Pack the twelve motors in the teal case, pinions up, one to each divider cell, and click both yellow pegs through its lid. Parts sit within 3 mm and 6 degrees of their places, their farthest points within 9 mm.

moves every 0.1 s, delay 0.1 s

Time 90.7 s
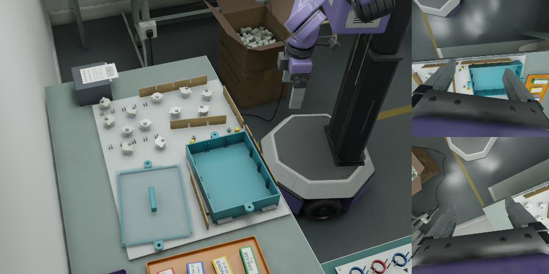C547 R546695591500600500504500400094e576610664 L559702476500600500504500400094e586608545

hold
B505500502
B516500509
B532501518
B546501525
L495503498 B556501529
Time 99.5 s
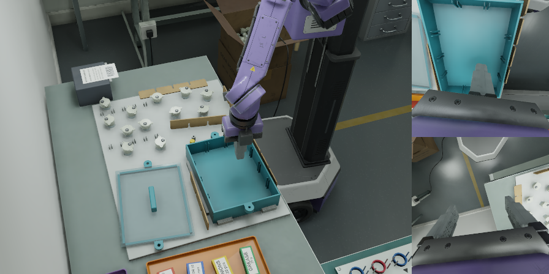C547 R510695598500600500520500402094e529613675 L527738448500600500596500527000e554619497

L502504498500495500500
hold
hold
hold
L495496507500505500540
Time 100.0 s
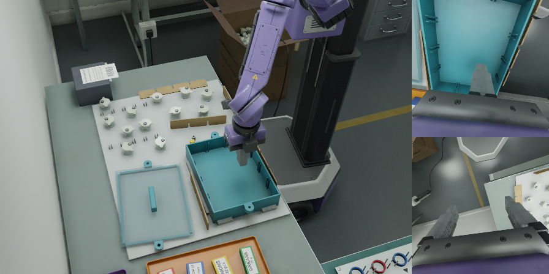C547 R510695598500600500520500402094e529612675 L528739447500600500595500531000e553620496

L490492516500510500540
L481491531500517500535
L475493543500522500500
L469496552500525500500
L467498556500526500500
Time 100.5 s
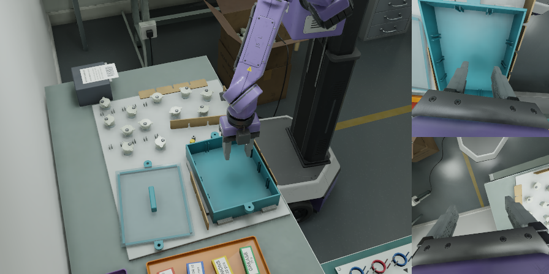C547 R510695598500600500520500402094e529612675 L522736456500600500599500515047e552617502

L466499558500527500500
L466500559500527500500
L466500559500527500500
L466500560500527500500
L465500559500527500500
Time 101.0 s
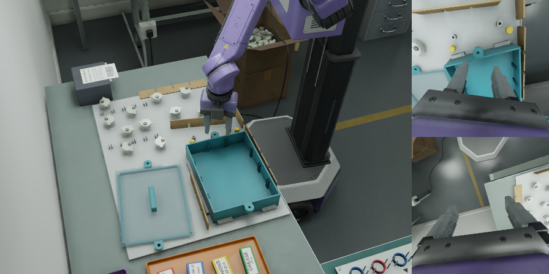C547 R510695598500600500520500402094e529612675 L510736478500600499598500480047e548615513

L465500559501527500500
L465500559501527500500
L465500559501527500500
L466500559500527500500
L466500559500527500500
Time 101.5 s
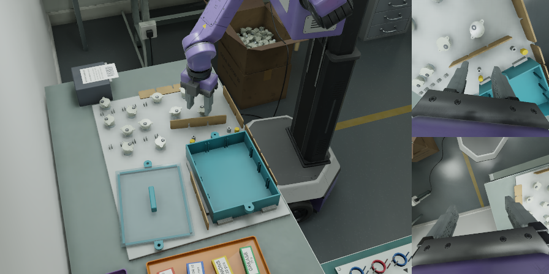C547 R510695598500600500520500402094e529612675 L496736500500600500585500447047e544616523

L466500559500527500500
L465500559501527500500
L465500559501527500500
L465501559501527500500
L466504558501527501500
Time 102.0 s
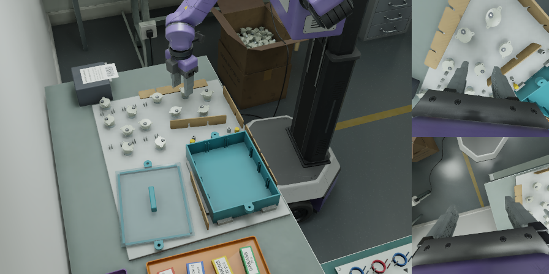C547 R510695598500600500520500402094e529612675 L483736523501600499561499421047e539620531

L468510556501527500500
L474524546500524501500
L481538533500519500500
L489543519500512501500
L495540509
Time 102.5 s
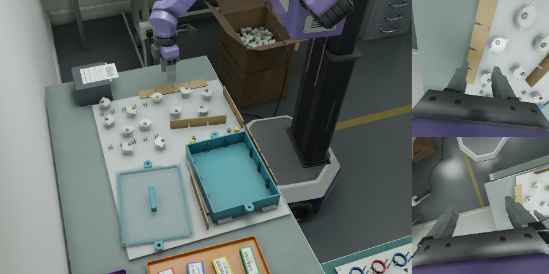C547 R510695598500600500520500402094e529612675 L473743541500600499533499406047e530630537

L498527503
L500515500
hold
hold
hold
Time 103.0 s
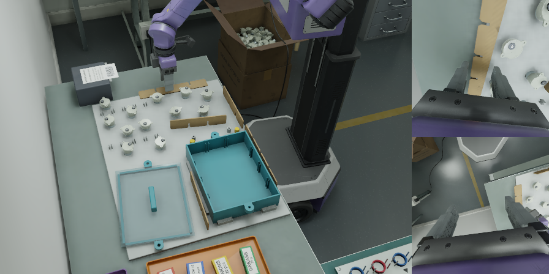C547 R510695598500600500520500402094e529612675 L472752542500600500530500405047e528634537

hold
L500504500
L500508500500501500500
L500513500
L500515500
L500513500
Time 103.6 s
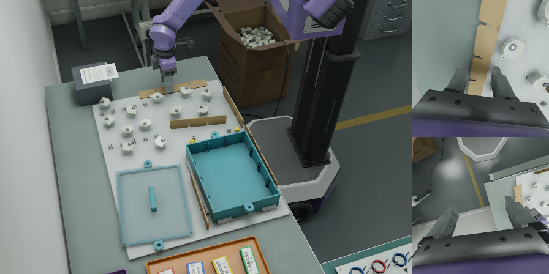C547 R510695598500600500520500402094e529612675 L472755542500600500529500404047e526636537

L500509500
L500505500
hold
hold
L500500500500500500460
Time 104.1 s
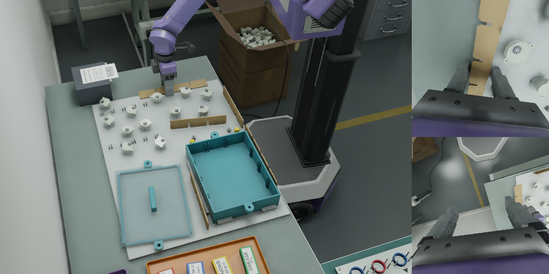C547 R510695598500600500520500402094e529612675 L472758542500600500529500404047e526638537

L500500500500500500460
L500500500500500500461
hold
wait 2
L500488500
L501476498
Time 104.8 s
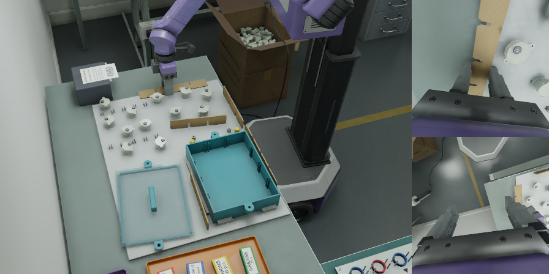C547 R510695598500600500520500402094e529613675 L472757542500600499529500404036e526637538

L503460491500502500500
L506452480500505499500
L512459462500508499500
L517472446500511499500
L520486433500512499500
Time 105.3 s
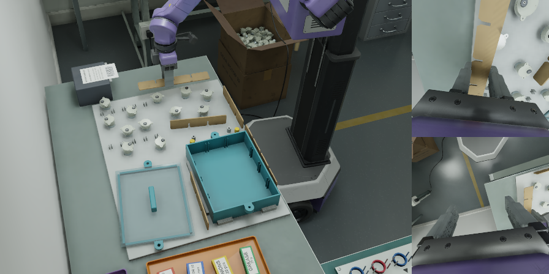C547 R510695598500600500520500402094e529613675 L476742531500600500521500402036e532627531

L522494428500513500500e516490447
L523498425500513500500e517494446
L523500425500513500500
L523500425500513500500
L523501425500513500500
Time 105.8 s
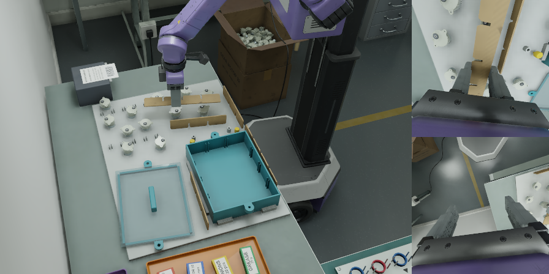C547 R510695598500600500520500402094e529612675 L483741505499600500506500400036e539624511

L523501425500513500500
L523501425499513500500
L523500424499513500500
L523500424499513500500
L524500425499513500500
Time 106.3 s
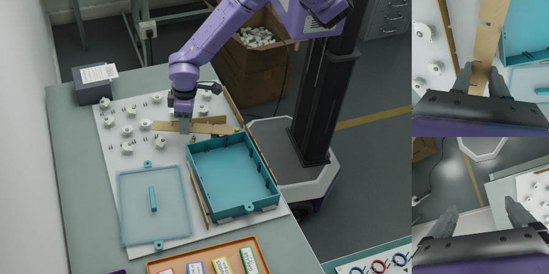C547 R510695598500600500520500402094e529612675 L491741477499600500488500401036e548627493

L524500425499513500500
L523500425499513500500
L523500424500512500500
L523500424500513500500
L523501425500513500500
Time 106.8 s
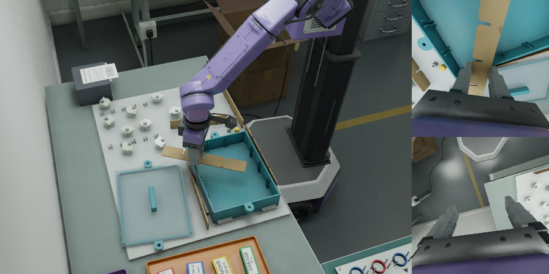C547 R510695598500600500520500402094e529612675 L499741448499600501472500404036e558634479

L523501426499513500500
L522502430499512500500
L518505443499511500500
L513509459499509500500
L508510476
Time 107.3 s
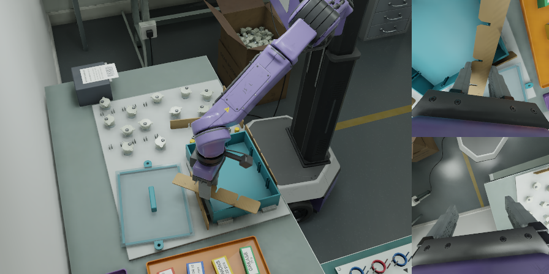C547 R510695598500600500520500402094e529612675 L506743423499600501457500410036e563646470

L503508489
L501505496
L500502499500500500511
L500501500
hold
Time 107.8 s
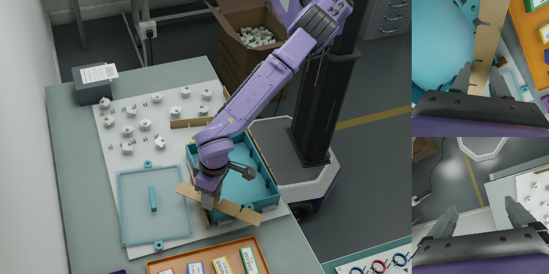C547 R510695598500600500520500402094e529612675 L507745421499600500455500411047e563648469

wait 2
L500498500
L500495500
L500492500
L500490501
hold
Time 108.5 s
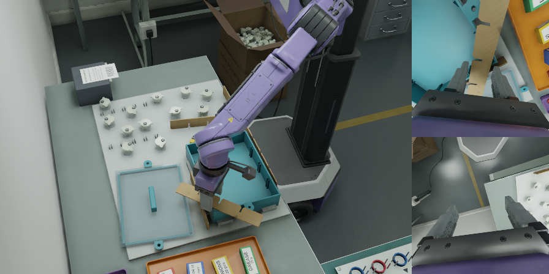C547 R510695598500600500520500402094e529612675 L507744420499600500455500411047e563648469

hold
L500498500
hold
hold
hold
L501496500496500502473e508492500
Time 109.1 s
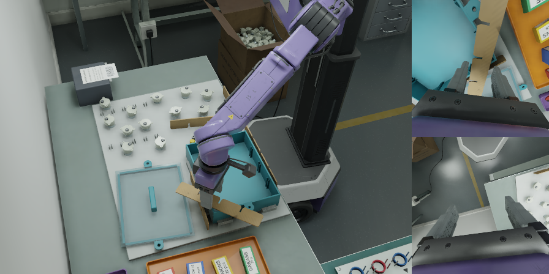C547 R510695598500600500520500402094e529612675 L507742421499600500455500411047e563647469

L502492500492500504500
L504491501486500507500
L505492501482500509500
L507495502479500510500
L508496502477500511500
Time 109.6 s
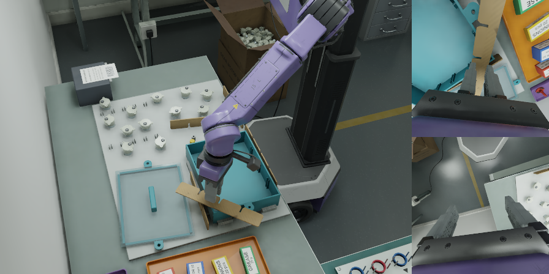C547 R510695598500600500520500402094e529612675 L509740421490598480456478413020e568637472

L508497502477500511500
L509497502477500511500
L509497502477500511500
L509497502478500511500
L508498503478500512500
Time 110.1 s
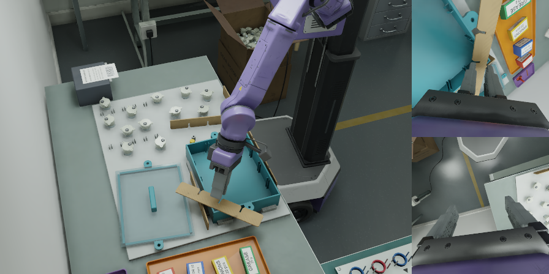C547 R510695598500600500520500402094e529612675 L512739421478586455461450423020e553626489

L505500503479501512500
L502505502482501510500
L499510501486501507500
L499514500
L500516500
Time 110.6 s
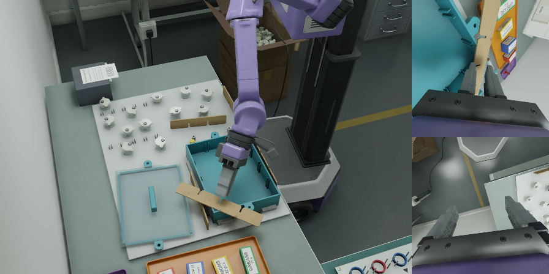C547 R510695598500600500520500402094e529612675 L514741422469572438467430436020e528639511

L500513499
L499510499
L498506497
L498503496
L497501494
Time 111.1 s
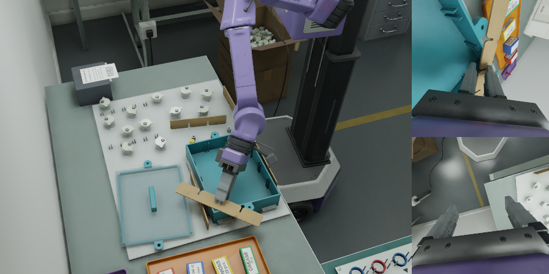C547 R510695598500600500520500402094e529612675 L513745421468571437468429437020e526644511

L497500494
L498499496
L499497497
L499493498
L499490498
